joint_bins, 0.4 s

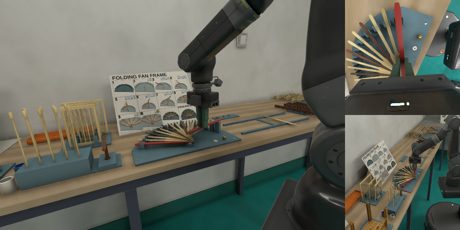R joints -3 19 104 -1 57 97, 433 -49 66, 0 -1 -100, -100 6 0, 12. Torso joints 334. Base. Camera 97 425 266, 70 -67 -27, -70 -71 -6

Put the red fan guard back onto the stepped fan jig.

128 131 130 128 123 128 21 128 128 128 128
